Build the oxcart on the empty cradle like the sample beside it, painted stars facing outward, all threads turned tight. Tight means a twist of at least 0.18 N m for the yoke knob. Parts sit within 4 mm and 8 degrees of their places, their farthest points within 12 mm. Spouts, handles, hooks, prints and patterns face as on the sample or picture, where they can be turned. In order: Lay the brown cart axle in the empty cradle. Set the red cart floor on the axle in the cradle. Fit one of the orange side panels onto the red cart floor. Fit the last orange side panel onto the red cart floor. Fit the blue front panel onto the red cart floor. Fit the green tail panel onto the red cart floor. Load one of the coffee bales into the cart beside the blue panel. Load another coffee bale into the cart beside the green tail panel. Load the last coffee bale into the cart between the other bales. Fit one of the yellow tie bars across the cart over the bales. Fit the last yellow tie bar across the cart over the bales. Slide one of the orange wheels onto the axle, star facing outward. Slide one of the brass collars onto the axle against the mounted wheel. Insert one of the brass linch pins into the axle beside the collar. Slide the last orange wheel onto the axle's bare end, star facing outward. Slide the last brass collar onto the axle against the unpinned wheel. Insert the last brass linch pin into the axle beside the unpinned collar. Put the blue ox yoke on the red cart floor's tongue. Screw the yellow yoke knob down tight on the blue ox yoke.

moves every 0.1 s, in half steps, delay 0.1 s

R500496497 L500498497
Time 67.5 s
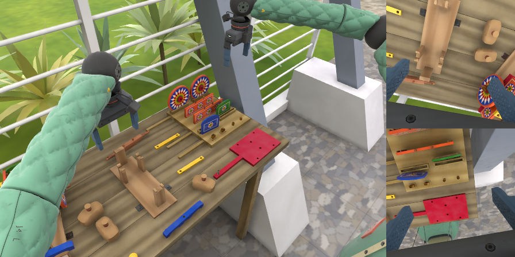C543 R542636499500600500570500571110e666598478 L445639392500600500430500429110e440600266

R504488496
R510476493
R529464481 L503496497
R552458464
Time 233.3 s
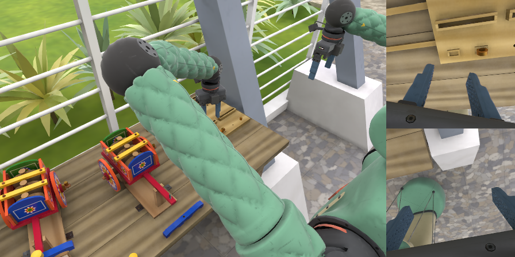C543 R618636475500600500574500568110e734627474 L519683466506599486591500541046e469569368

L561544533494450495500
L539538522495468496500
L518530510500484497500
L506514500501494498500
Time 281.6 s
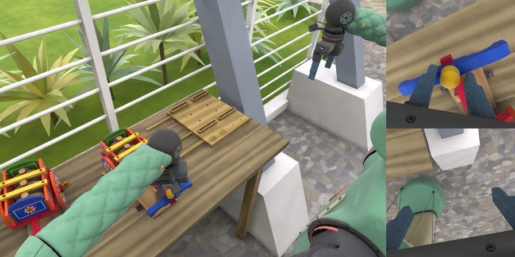C543 R617636475500600500574500568110e734627474 L481683373500600500400500491038e425618260

L503496497500498500500
L503492497500484500500e499490504
L500490497500464500500
L500492497500434500500
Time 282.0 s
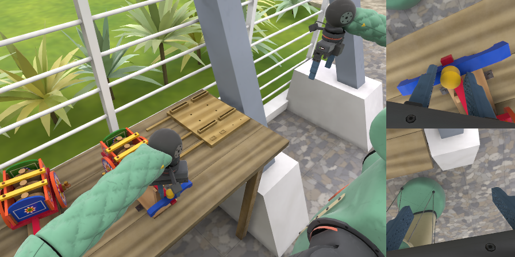C543 R618636475500600500574500568110e734627474 L481682373500600500401500486038e425617260

L500498497500408500500e499496504
L500498497500398500500
L500498497500396500500e500492506
L500498497502394501500
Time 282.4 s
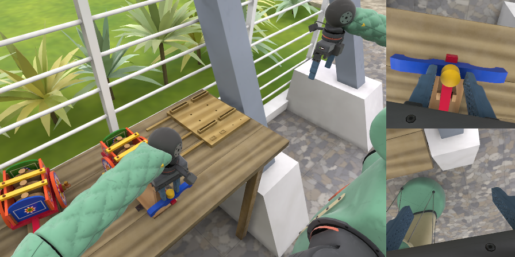C543 R617636475500600500574500568110e734627474 L481681373500600500428500431038e426616260

L500498497502394501500
L500498497500394500500e499496507
L500498497500394500500
L500498497500396500500e499494504
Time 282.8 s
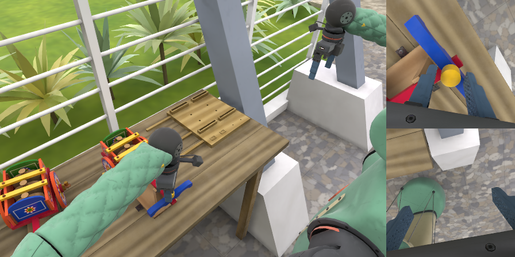C543 R618636475500600500574500568110e734627474 L481681373500600500500500400038e426615260

L500500497501396498500
L501498498500396500500e499492507
L500498497500396500500
L500498497502394501500e502490507
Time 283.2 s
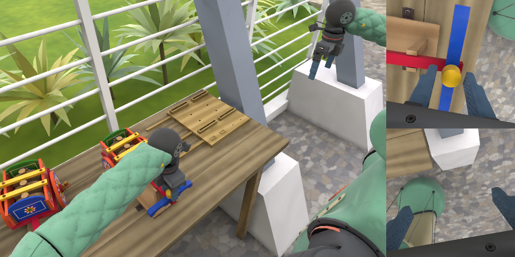C543 R618636475500600500574500568110e734627474 L481682373500600500571499429038e426614260

L500500497500394500500
L501496498500396500500
L500498497500394500500e499496504
L500498497502396501500
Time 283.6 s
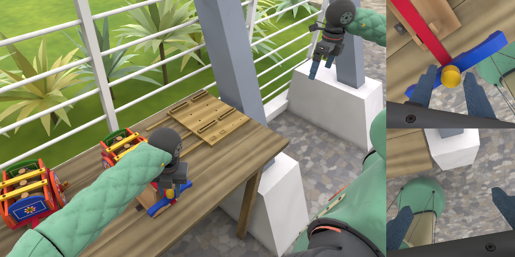C543 R618636475500600500574500568110e734627474 L481681373500600500600500502038e426613260

L500498497500396500500e500490506
L500498497500396500500
L500498497500396500500e500492506
L500498497500396500500
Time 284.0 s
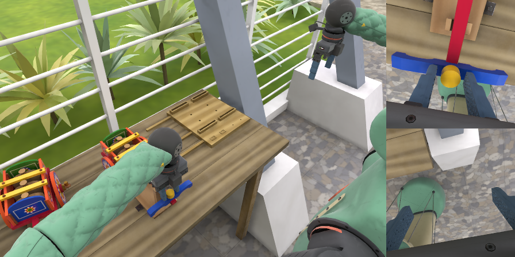C543 R618636475500600500574500568110e734627474 L481681373500600500569500573038e427611260

L500498497500394500500e500492506
L500498497500394500500
L500498497500400500500
L500498497500424500500e499492504
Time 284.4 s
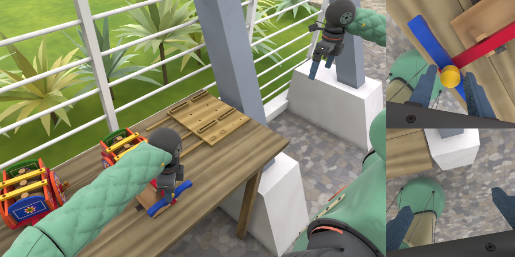C543 R618636475500600500574500568110e734627474 L481681373500600500496500600038e427609260

L500498497500450500500
L501498498500476500500
L500500497500494500500
L500498497
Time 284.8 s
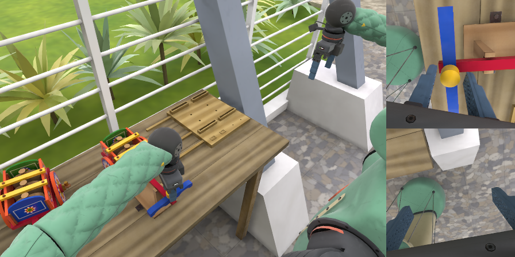C543 R618636475500600500574500568110e734627474 L481681373500600500456500590038e427608260

L500498497500500500462
hold
hold
hold
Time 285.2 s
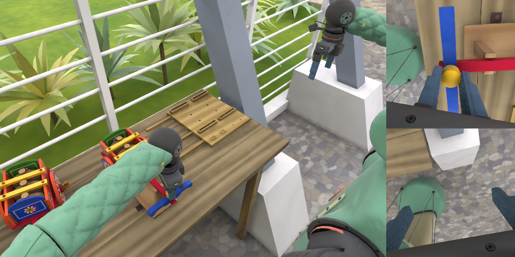C543 R618636475500600500574500568110e734627474 L481681373500600500455500590025e427608260

hold
hold
hold
hold
